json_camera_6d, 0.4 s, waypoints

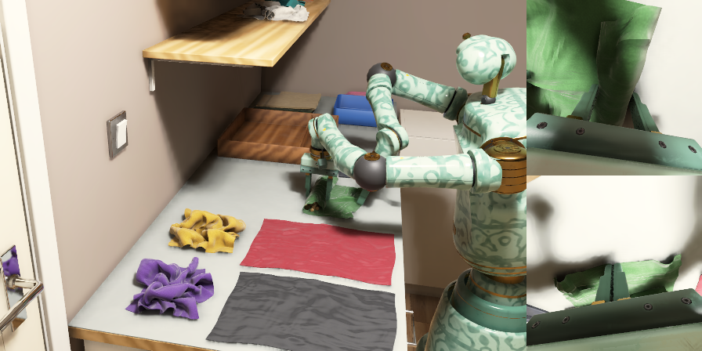R 293 73 1692, -35 84 42, -32 32 -89, 2. L 167 56 1725, -3 92 39, -96 -14 25, 50. Base. Camera 740, 3 -92 -39
{"right": {"position": [0.293, 0.073, 1.692], "rotation": [0.883, 0.443, -0.156, -0.316, 0.316, -0.894], "gripper": 0.002}, "left": {"position": [0.167, 0.056, 1.725], "rotation": [-0.280, 0.364, -0.888, -0.959, -0.138, 0.246], "gripper": 0.050}, "base": [0.000, 0.000, 0.000]}

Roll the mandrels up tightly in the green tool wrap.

{"right": {"position": [0.293, 0.073, 1.692], "rotation": [0.883, 0.443, -0.156, -0.316, 0.316, -0.894], "gripper": 0.002}, "left": {"position": [0.165, 0.056, 1.725], "rotation": [-0.280, 0.361, -0.890, -0.959, -0.145, 0.243], "gripper": 0.047}, "base": [0.000, 0.000, 0.000]}
